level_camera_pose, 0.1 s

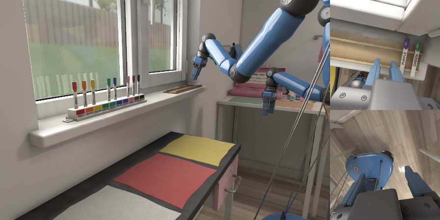R 607 318 1316, -4 100 -3, 69 5 72, 87. L 169 120 1352, -32 93 18, 50 0 87, 23. Base. Camera 1163, 0 23 97, 100 0 0
R652579579496600497569505572087 L542530588468593518550500587023 B500500500

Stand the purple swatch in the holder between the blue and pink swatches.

L544532596476596514550500587023
